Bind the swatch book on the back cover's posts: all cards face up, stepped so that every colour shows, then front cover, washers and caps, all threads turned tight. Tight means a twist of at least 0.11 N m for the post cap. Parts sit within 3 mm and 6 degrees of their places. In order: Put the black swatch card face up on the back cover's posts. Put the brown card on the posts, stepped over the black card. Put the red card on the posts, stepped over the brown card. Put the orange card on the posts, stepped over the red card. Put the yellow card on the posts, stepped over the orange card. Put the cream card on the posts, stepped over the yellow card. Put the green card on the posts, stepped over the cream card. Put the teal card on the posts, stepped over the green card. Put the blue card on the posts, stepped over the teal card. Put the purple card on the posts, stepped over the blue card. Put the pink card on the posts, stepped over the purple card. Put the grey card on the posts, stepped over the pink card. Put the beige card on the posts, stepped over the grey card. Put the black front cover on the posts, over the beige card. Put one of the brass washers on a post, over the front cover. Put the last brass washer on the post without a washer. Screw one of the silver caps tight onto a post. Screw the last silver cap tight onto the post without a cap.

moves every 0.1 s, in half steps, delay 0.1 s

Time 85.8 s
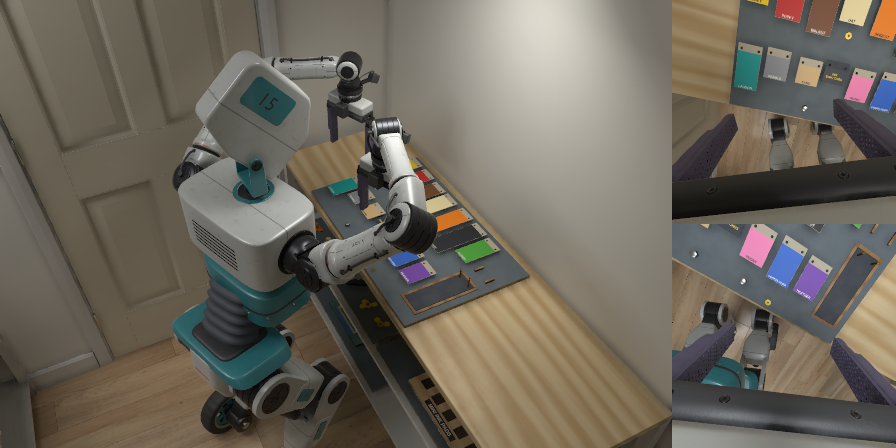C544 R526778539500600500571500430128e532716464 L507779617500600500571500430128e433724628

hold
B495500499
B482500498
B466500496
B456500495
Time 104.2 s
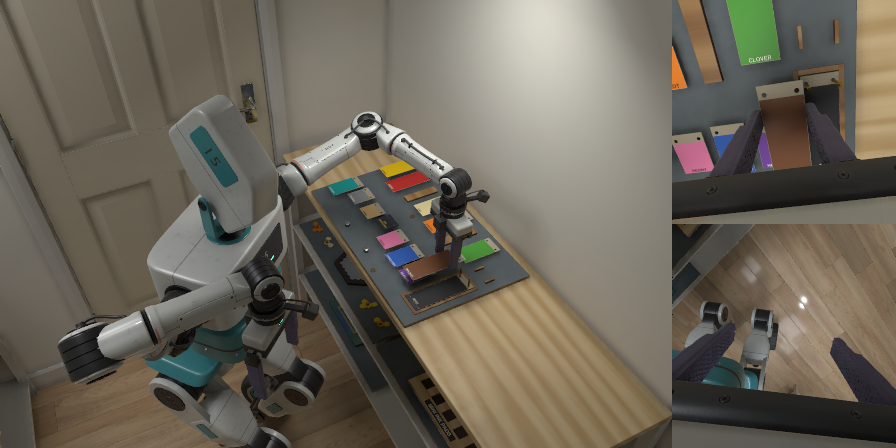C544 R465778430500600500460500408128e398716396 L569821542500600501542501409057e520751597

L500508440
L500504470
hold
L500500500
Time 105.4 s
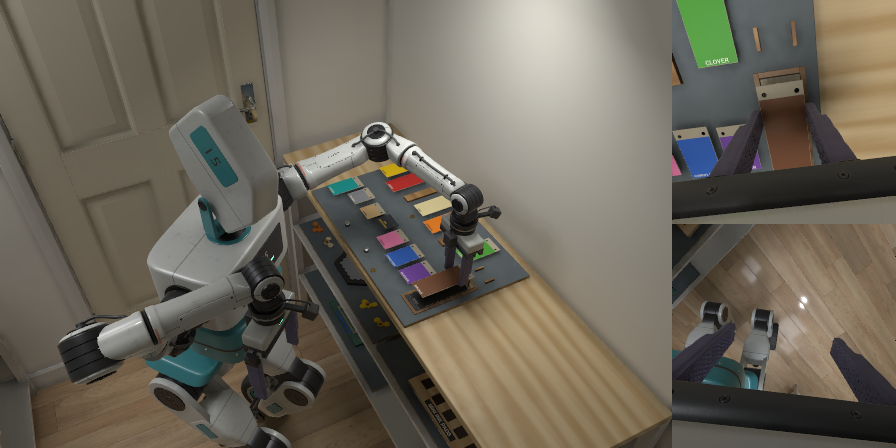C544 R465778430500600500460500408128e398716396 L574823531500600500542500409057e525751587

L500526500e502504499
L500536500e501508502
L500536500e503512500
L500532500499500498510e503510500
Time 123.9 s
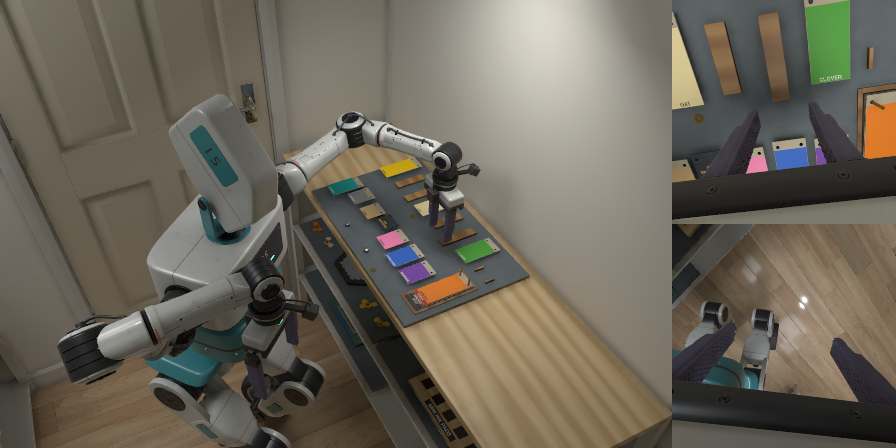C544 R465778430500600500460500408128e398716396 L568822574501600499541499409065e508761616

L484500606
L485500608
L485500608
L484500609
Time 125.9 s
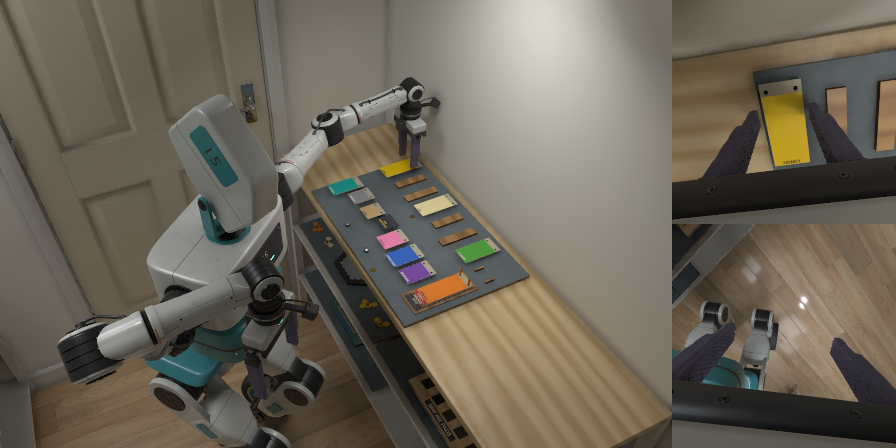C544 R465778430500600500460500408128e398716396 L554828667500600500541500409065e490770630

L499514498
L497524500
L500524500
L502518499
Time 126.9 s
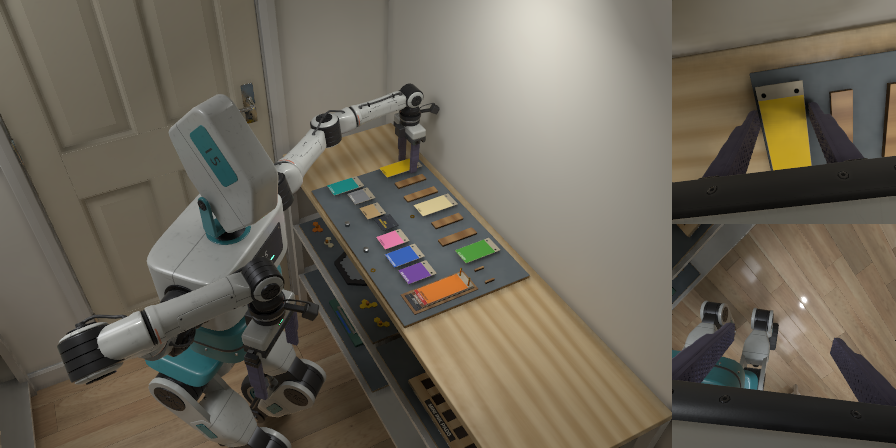C544 R465778430500600500460500408128e398716396 L554833667500600500541500409065e488771631

hold
L500500500500500500495
hold
L498500501500500500495
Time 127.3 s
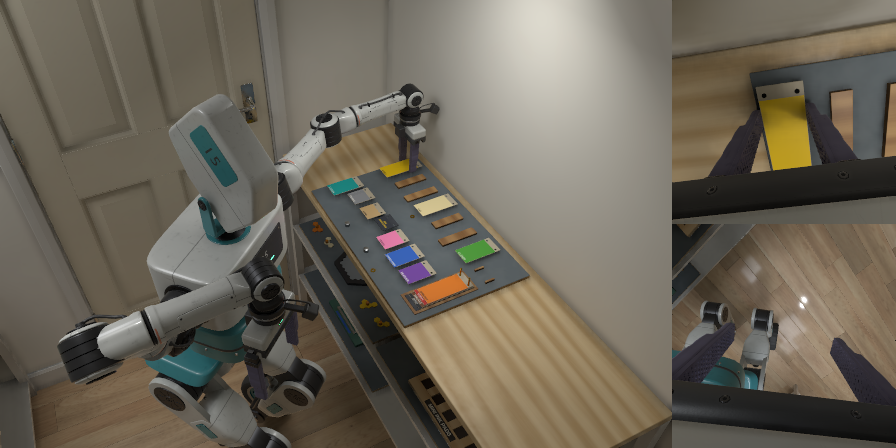C544 R465778430500600500460500408128e398716396 L554833667500600500541500409057e488771631

hold
L500496500500500500495
L502488499500500500504
L502470489
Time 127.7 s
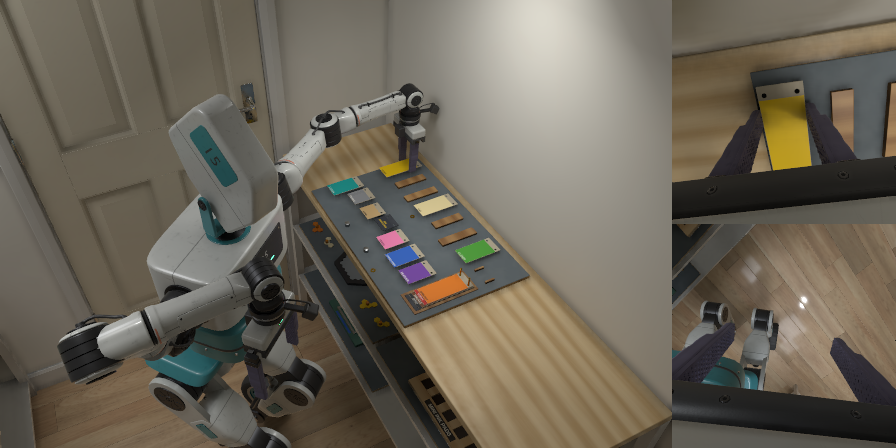C544 R465778430500600500460500408128e398716396 L554833667500600500541500409057e488771631

L503446470
L505444446
L509464418
L511486400
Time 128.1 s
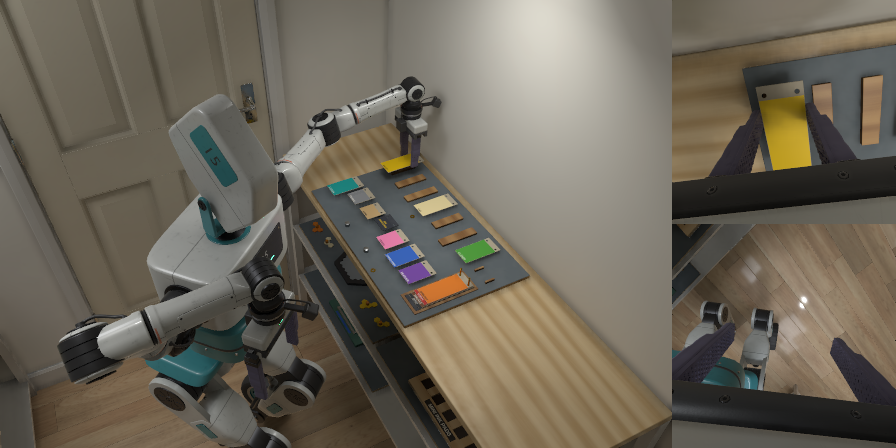C544 R465778430500600500460500408128e398716396 L555822658501600501541500409057e485771632

L510496393
L510500393
L510502393
L512502392
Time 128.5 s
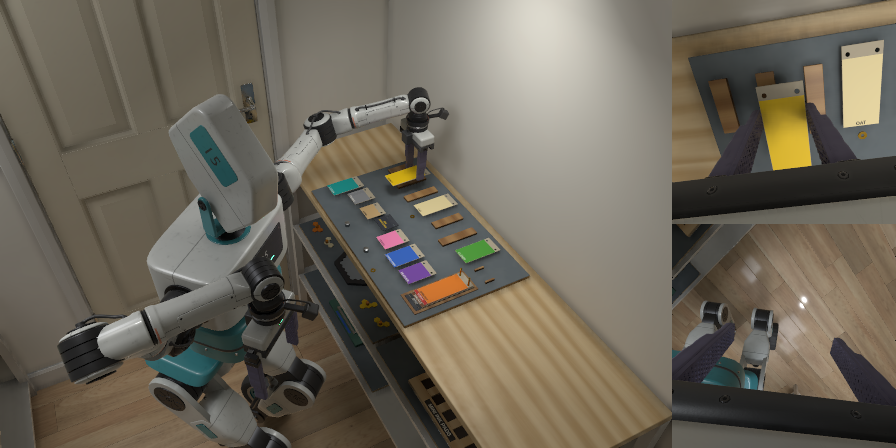C544 R465778430500600500460500408128e398716396 L557821638501600501541501409057e484771632

L512502392
L512502392
L510502393
L512500394
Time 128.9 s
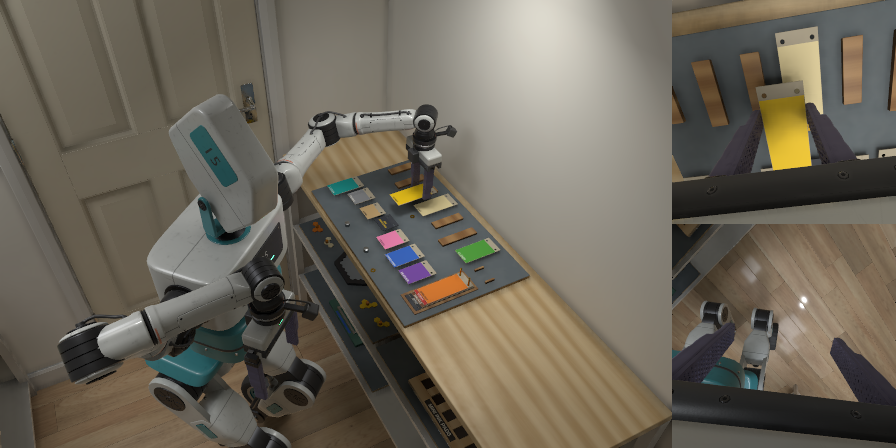C544 R465778430500600500460500408128e398716396 L560821615500600501541501409057e488770631

L512500394
L512500394e545482470
L512500394e543478468
L512500394
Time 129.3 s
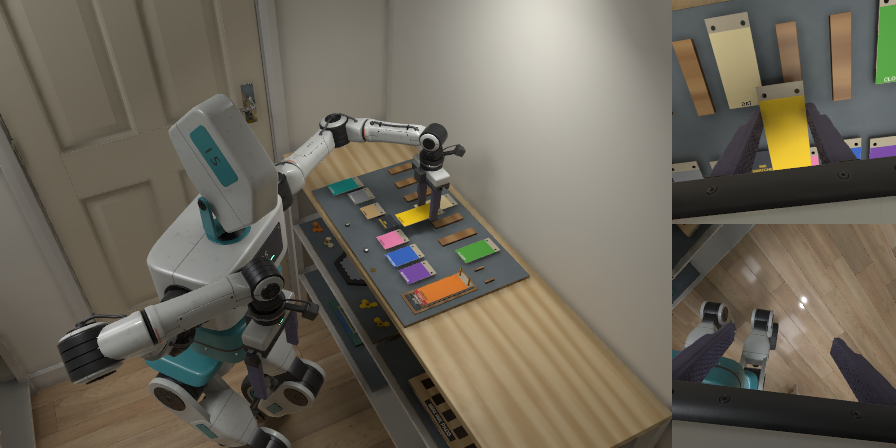C544 R465778430500600500461500408128e398715396 L562822591500600501541501409057e497767625

L512500394
L512500394
L513500396
L512500394
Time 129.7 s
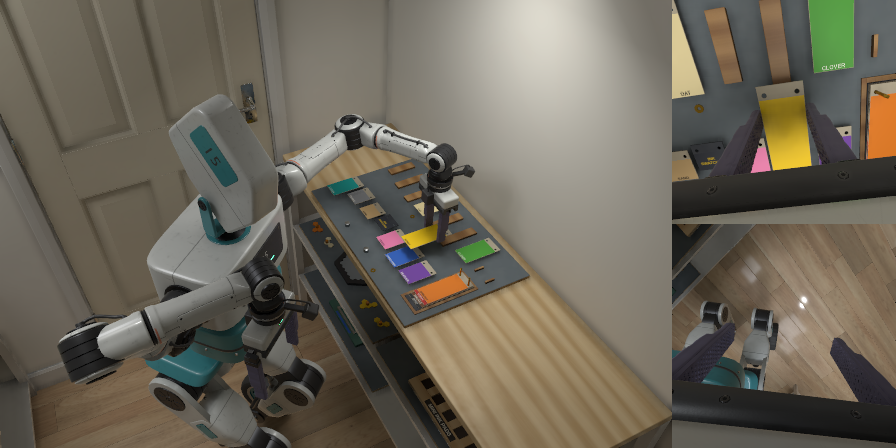C544 R465778430500600500460500408128e398716396 L565821568500600501541501409057e508763616

L512500394
L513502396
L512502399e540484430
L511504410
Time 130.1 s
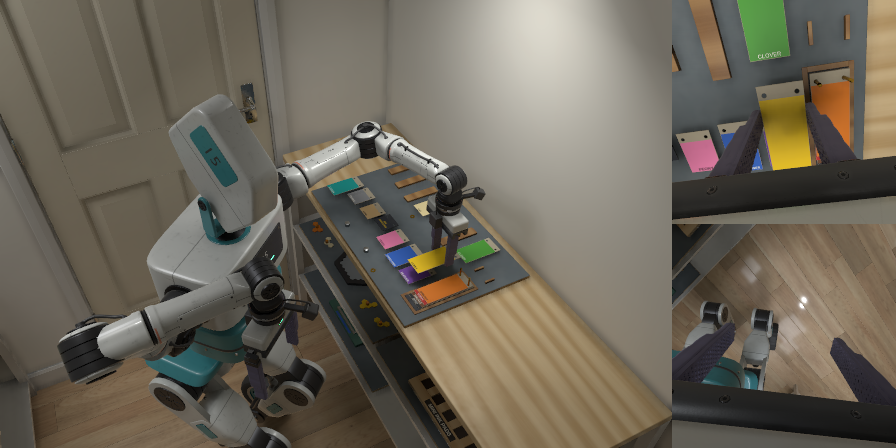C544 R465778430500600500460500408128e398716396 L567822545500600500541501409057e519761602

L508506430
L504506455
L501502482
L500500497
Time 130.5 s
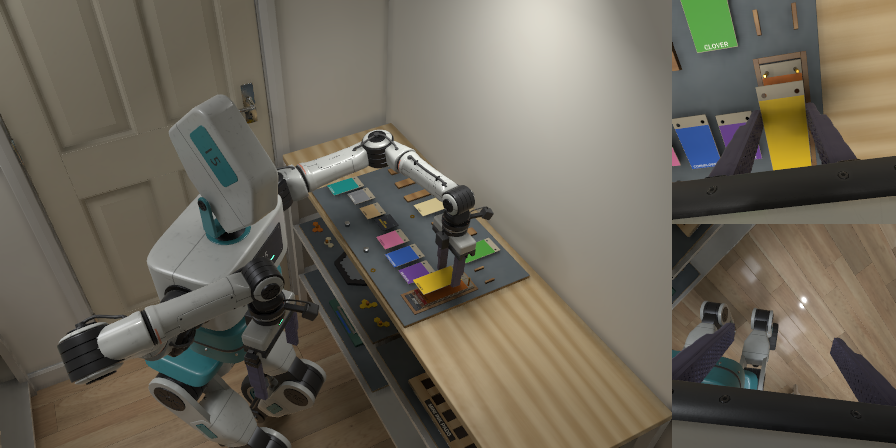C544 R465778429500600500460500408128e398716396 L569823529500600500541500409057e525760590

hold
hold
hold
L519502509
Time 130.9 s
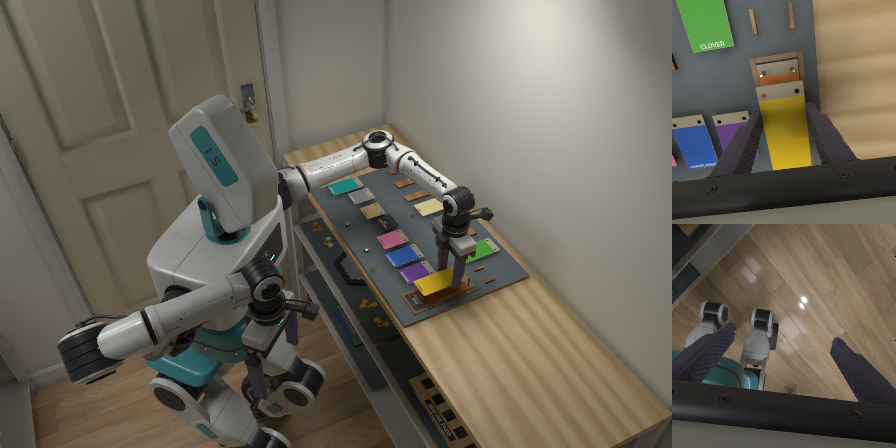C544 R465778430500600500460500408128e398716396 L569823529500600500541500409057e525760590

L533504515
L527506513
L512506506
L504508502
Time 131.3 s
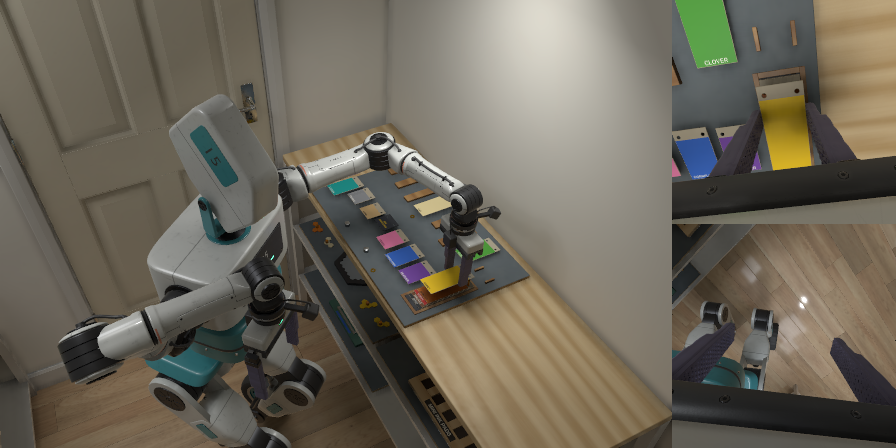C544 R465778430500600500460500408128e398716396 L574824531500600500541500409057e526760588

L500514500
L500522500
L500528500
L500528500
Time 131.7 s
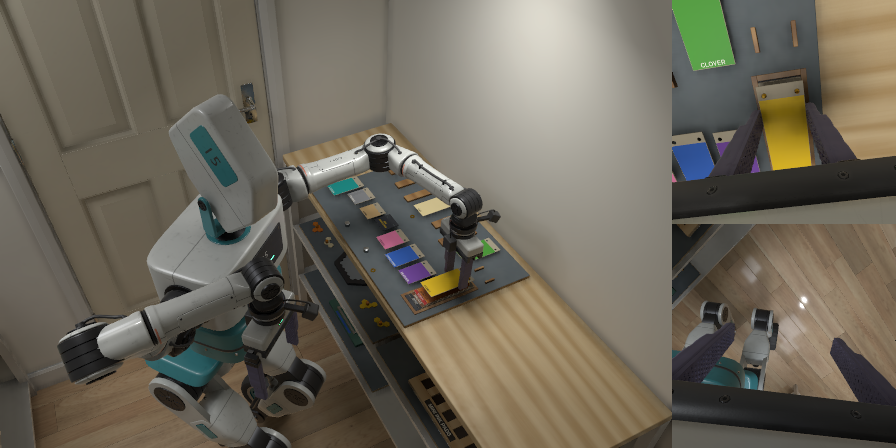C544 R465778430500600500460500408128e398716396 L574828531500600500541500409057e526762588

L500524500500500500510
L500512500500500500508
hold
L500500500
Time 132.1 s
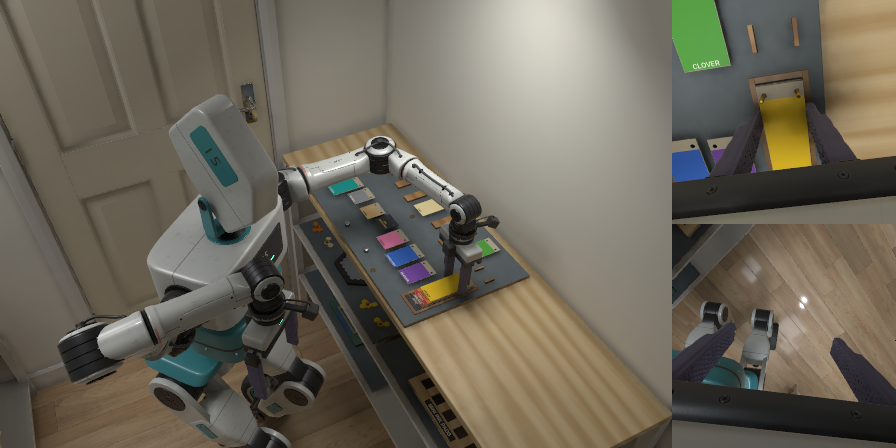C544 R465778430500600500460500408128e398716396 L574832531500600500541500409057e526764589

hold
hold
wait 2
L501466504
L501438514e493470508
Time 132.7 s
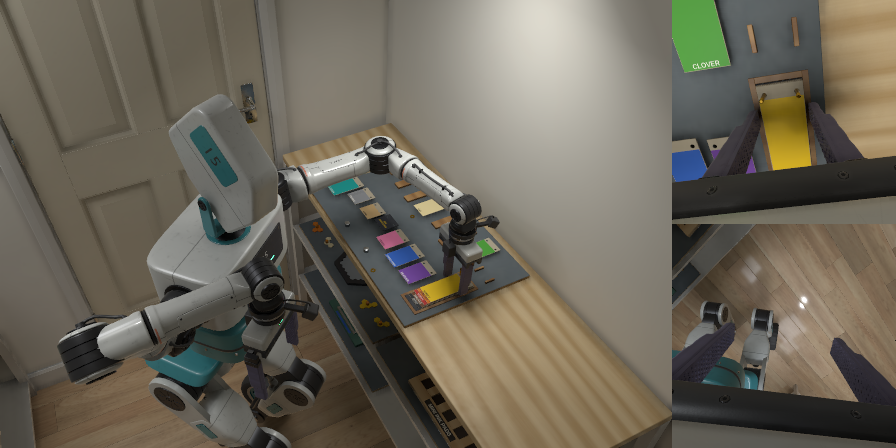C544 R465778430500600500460500408128e398716396 L574832531500600500541500409065e526764589

L501448549
L501478586
L502494603
L503498605
